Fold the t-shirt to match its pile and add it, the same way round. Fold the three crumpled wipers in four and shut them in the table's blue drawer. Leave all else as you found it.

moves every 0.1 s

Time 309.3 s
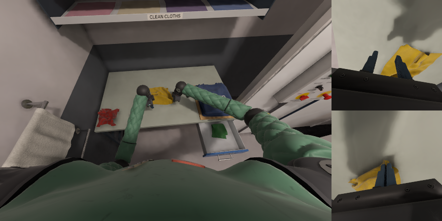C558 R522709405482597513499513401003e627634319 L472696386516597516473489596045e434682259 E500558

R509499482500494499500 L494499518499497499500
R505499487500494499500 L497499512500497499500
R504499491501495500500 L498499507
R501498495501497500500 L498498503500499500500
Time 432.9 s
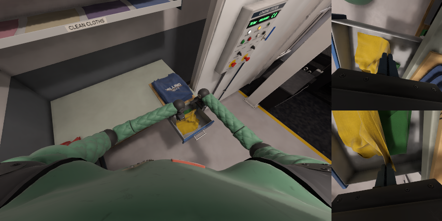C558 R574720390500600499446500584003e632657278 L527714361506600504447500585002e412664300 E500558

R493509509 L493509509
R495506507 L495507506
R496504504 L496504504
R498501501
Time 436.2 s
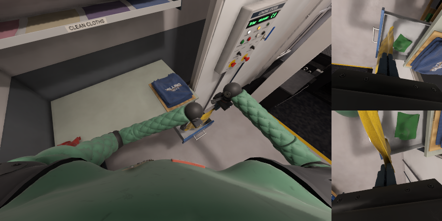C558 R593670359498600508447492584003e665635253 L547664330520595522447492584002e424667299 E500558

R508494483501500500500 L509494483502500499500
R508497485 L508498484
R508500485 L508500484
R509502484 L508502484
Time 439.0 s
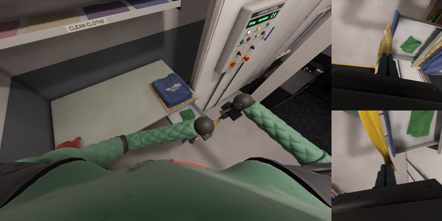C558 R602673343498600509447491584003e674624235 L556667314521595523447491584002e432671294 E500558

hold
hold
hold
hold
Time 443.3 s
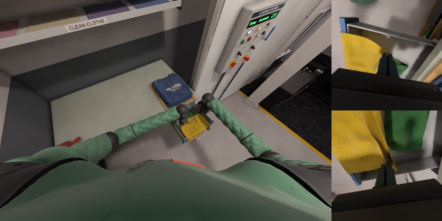C558 R580720379501600501447500585003e639656267 L533714352507600504447500585002e414666297 E500558

R492508511 L493507509500500501500
R492507511 L493506509
R493504510 L493505509
R493502509 L493503509500500501500
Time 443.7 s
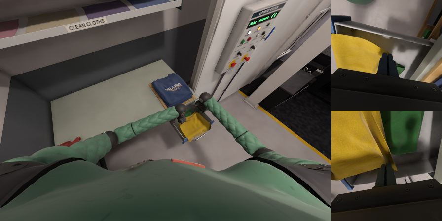C558 R577723384502600501447500585003e634658271 L530717356507600504447500585002e414665298 E500558

R492501509 L493501509
R492500509 L493500509
R493499510 L492500509
R494499509 L493499509
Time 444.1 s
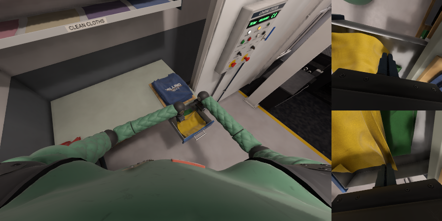C558 R575724388502600501447500585003e631659275 L528718360505600504447500585002e413664299 E500558

R493499508 L494499508
R494499507 L494499507
R496498505 L495499505
R498498503 L497498503
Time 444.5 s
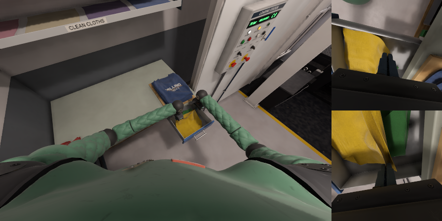C558 R573724391502600501447500585003e629659278 L526718363505600504447500585002e412664300 E500558

R498498501
hold
L499499499
hold
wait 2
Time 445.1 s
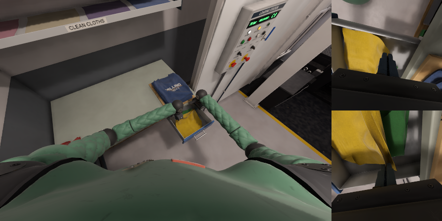C558 R572724392502600501447500585003e628659278 L525718364505600504447500585002e412663300 E500558

R499499501501500501500 L499499501501500500500
R499499503503500502500 L499499503503500501500
R499498505504500503500 L499499505504500503500
R499498507505500504500 L499498507505500504500
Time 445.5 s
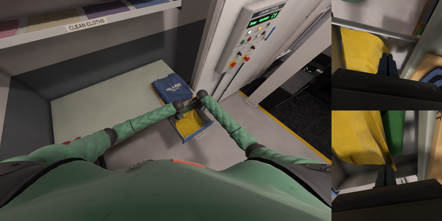C558 R572724394498600505447495584003e628660277 L525719365503600508447495585002e412663301 E500558

R499499509506500504500 L499498509506500504500
R498499509506500504500 L498499510507500503500
R498498510506500504500 L498500509506500503500
R498498509506500504500 L498499508506500503500
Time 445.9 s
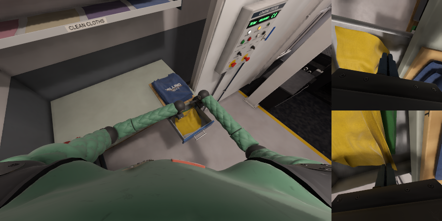C558 R572724398492599513447485584003e628660276 L525719370498599516448485584002e413662303 E500558

R498499506505500503500 L498499506505500503500
R499499503504500503500 L498499504504500503500
R499498502 L499499502
hold
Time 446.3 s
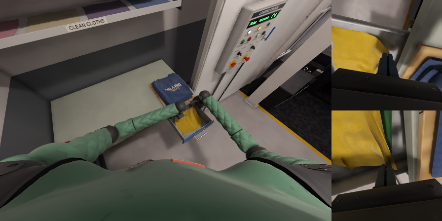C558 R571724400489598517448479583003e628661274 L525719371495598521448480583002e414661305 E500558

hold
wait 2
R501499496 L500499496500500499500
R502499492499500499500e503498503 L502500492499500499500
R504500487498500498500 L504501486498499498500
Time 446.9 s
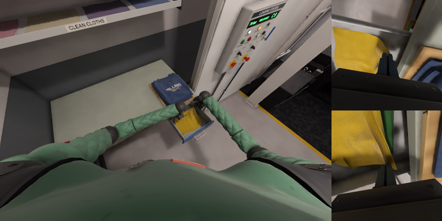C558 R572725398490598516448481583003e629660274 L525719369496598520448481583002e414662304 E500558

R505500484497500498500 L506501482497499498500
R505501482497500498500 L507502481497500498500
R505501483497500498500 L507503481497501498500
R505502484497500498500 L506504482497500498500
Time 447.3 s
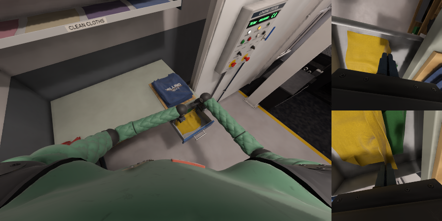C558 R575726391492599512447486584003e632659271 L528721362499599515447486584002e415664301 E500558

R504503486497500498500 L506505484497500498500
R504504487497500498500 L506506484497500498500
R504504488497500498500 L505507484498500498500
R504505487497501498500 L505507484498500498500e504502497
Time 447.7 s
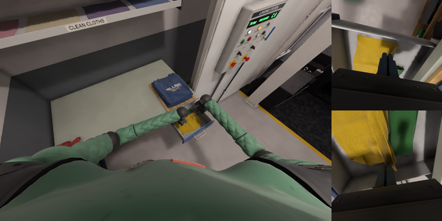C558 R577728386495600508447491584003e634659268 L531724356501599512447491584002e416666297 E500558

R504505487497501498500 L506508485497500499500
R504506488497500499500 L506508486497500499500
R504506490498500499500 L506510485498500498500
R504506490498500498500 L506510486498500498500
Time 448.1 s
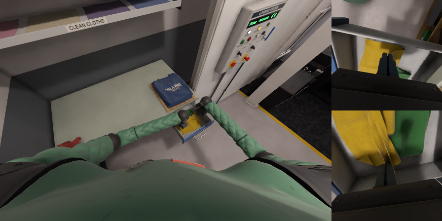C558 R579731382497600504447495585003e634659266 L534728350503600508447495585002e417668295 E500558

R503506490498500498500 L506511487498500498500
R503507490498500499500 L505511488498500499500
R504507491498500499500 L504511488498500499500
R504507492 L505512489
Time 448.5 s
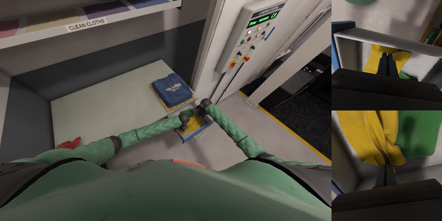C558 R581735378499600501447498585003e635659265 L536734346505600505447498585002e419670292 E500558

R504507492499500499500 L505513489499500499500
R503507492 L505513490
R503507492 L504512491
R502506494499500499500 L503509492499500499500
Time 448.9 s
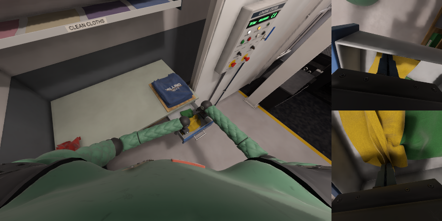C558 R582738375500600501447499585003e635659263 L539739342505600504447499585002e421671289 E500558

R502504496 L502506494
R500501498 L501503497
hold
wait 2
R500498498500500500510 L499499498500500500510
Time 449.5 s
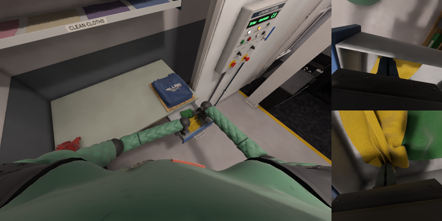C558 R582740375500600500447500585003e635660263 L539741341506600503447500585002e421672288 E500558

R500499498500500500507 L500499497500500500512
R501499498 L501499496
R501499497500500500505 L502499495500500500507
R501499496 L502500495
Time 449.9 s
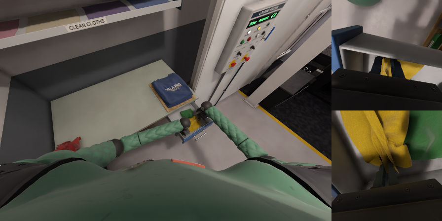C558 R583740374500600500447500585009e636659262 L540741340506600503447500585022e422672288 E500558

R501499496 L501500496
R503499494 L500499498
R504499492
R506499489e507496496
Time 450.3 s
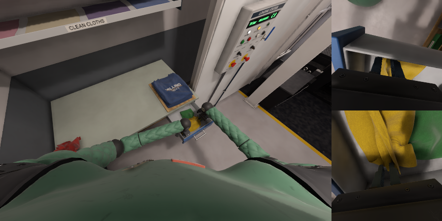C558 R584740372500600500447500585014e637659260 L540741339506600503447500585022e422672287 E500558

R507499488
R507500487
R506499488
R505499490
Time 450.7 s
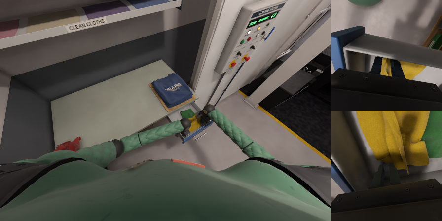C558 R587740368500600500447500585014e641657256 L540741339506600503447500585022e422672287 E500558

R504498492 L499498499
R501495495 L499493499
R500490498500499500500 L500487499
R500484499 L500479499
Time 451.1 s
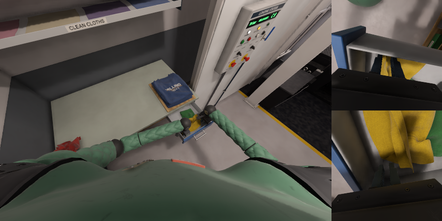C558 R588739365500600500446500584014e642656254 L540739339506600503447500585022e422672288 E500558

R500480499500498500500 L500473499500500500503
R500478499 L499469498
R499478499500498500506 L500469498500500500504
R497477501500495500500 L498469498501500499500
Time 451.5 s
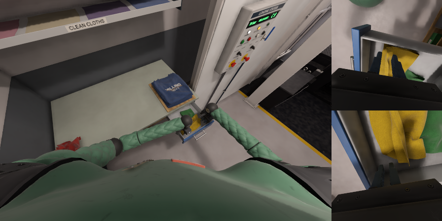C558 R589731365500600500444500583014e645654254 L541727339506600503447500585026e420671289 E500558

R496479502500493499511 L496470498501500498500
R495479504500491499500 L494469498502500497500e491496506
R494481504500489500505 L492467498502500497503e489495506
R493483504500488500500 L490468498502500497500e488496504
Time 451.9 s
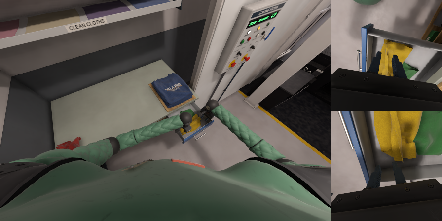C558 R587723367500600500434500575030e648651258 L538714338509599506447500585029e416670290 E500558

R493488504500489500500 L489471497502500497500e488497502
R495493504500487500500 L489475497502500497500
R496496504500485500505 L488480497502500497500
R496497503500484500500 L487486496502500497500
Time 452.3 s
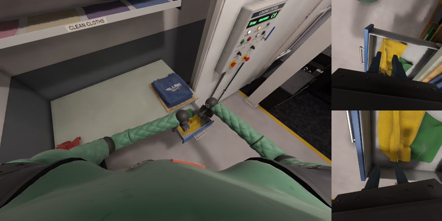C558 R585720369500600500422500563035e650649262 L535705337513599509447500585029e409669290 E500558

R495497503501484500500 L486490496502500497503
R495497503501483500500 L484492495502500497500
R495497503501482500504e504492514 L482492494501500497504
R496498502500482499500 L480492494501500497500
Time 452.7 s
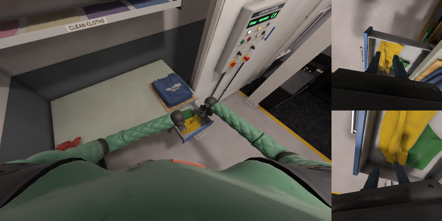C558 R583719370500600501408500540039e652646265 L528701335518598511447500585033e401668286 E500558

R496498503501481499503 L479492494502500497500
R496498503501481500500 L478494493502500497500
R496498503501481500500 L477494492502500497500
R496497503501481500500 L477494492502500497500
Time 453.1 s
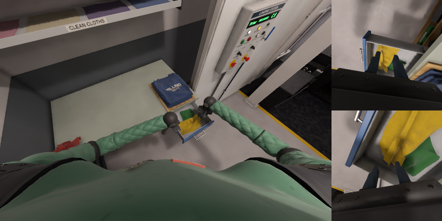C558 R582719372501600503401500513042e654643269 L520698333522597514447500585033e391666282 E500558

R496497502500481500504 L477494493502500497503
R497497502500481500500 L477494493502500497500
R497498503501482500503 L477495493501500497504
R496499502501483500500 L478496493501500498500
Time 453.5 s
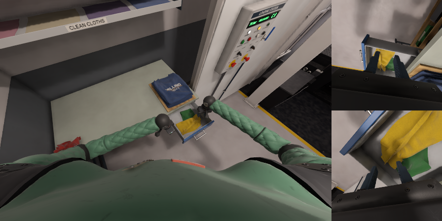C558 R581719373500600503401500486049e656640272 L510696330526595516447500585037e380662276 E500558

R496498501501483500500 L480496493502500498500
R497498501501484500500 L482496494502500497500
R498498501501485501504 L483497494
R498498501500486501500 L486498495501500498503
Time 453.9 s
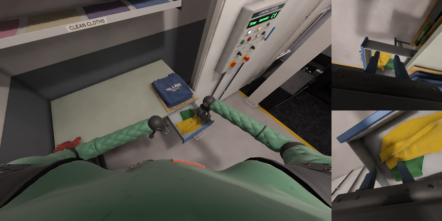C558 R580719374498600504407500463053e658638275 L503695328529594518447500585037e371659271 E500558

R499498501500487500503 L489498496501500498500
R499498500501489500500 L491498497501500498500
R499499499501491500500 L495498498
R499498499500494500500 L497499498501500499500
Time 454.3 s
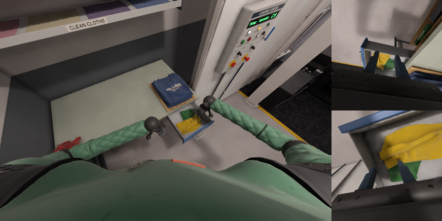C558 R580719375497600505414500448056e659636276 L500695327531593519447500585040e367657268 E500558

hold
hold
hold
R499499499500497500497
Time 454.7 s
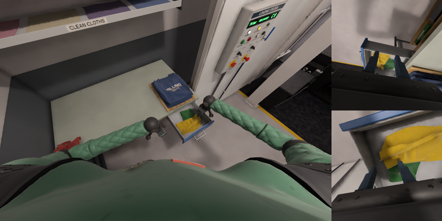C558 R580718375497600504416500446056e659635276 L499695327532593520447500585040e366656268 E500558

R499499499500493500496
R499499500501490500500
R499499500500488500500
R499499499500487500500
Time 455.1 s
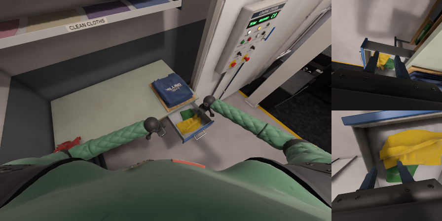C558 R580719375497600504423500436052e660634278 L499695327532593520447500585040e366656268 E500558

R500499499500486500496
R500500499500485500500
R500500499500484500500
R500500499500483500500
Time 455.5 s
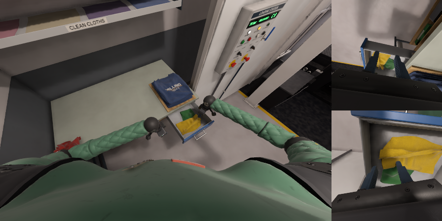C558 R580719375496600503439500421048e661632279 L499695327532593520447500585040e366656268 E500558

R500500500500483500496
R499501499500482500500
R499501499500482500500
R500501500500482500500
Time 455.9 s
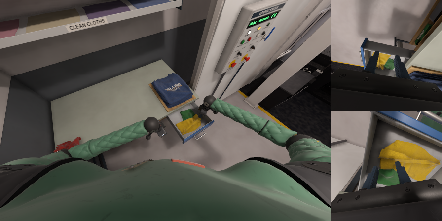C558 R580720375495600502461500408044e662630281 L499695327532593520447500585040e366656268 E500558

R500502499500481500496
R499502499500480500500
R499502499501480500500
R500502500501481500500
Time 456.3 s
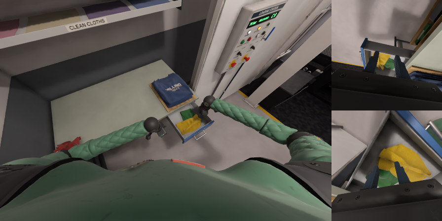C558 R580722375495600501489500401040e662628283 L499695327532593520447500585040e366656268 E500558

R500503499500481500496
R500503499500481499500
R500502500500481499500
R499502500500482500500
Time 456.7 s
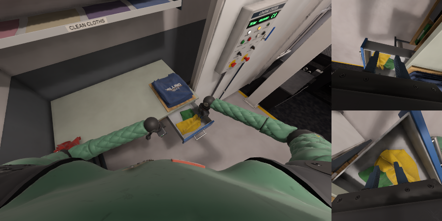C558 R581724375495600499516500401036e662626286 L499695327532593520447500585040e366656268 E500558

R499503499500482500496
R500504499500483500500
R500503499500484500500
R500503500500485500500
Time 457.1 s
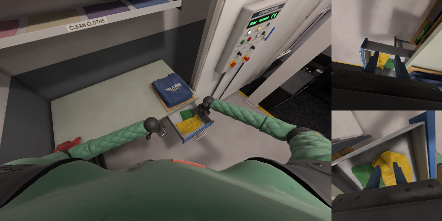C558 R581726375495600498541500409032e662625288 L499695327532593520447500585040e366656268 E500558

R499504499500486500496
R499505499500487500500
R499504499500488500500
R499504499500489500500
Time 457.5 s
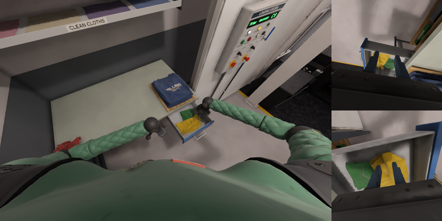C558 R581728375496600497558500418028e661625290 L499695327532593520447500585040e366656268 E500558

R499505499500491500500
R500508499500494500500
R500510499500498500497
R499513499
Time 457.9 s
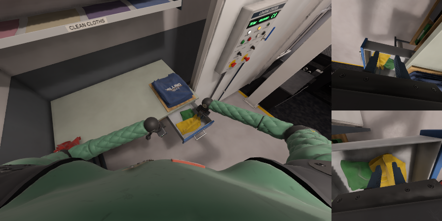C558 R581732375496600496565500424028e660626290 L499695327532593520447500585040e366656268 E500558

R499515499e492506506
R499513499
R500508500
R499504499
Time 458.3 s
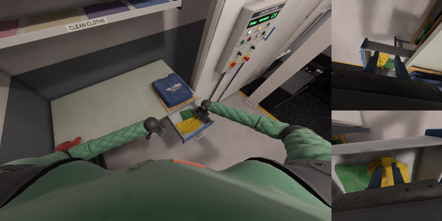C558 R581738375496600496564500423025e658628291 L499695327532593520447500585040e366656268 E500558

R499500499
hold
hold
R499500500501500500497
R499502500501500500492
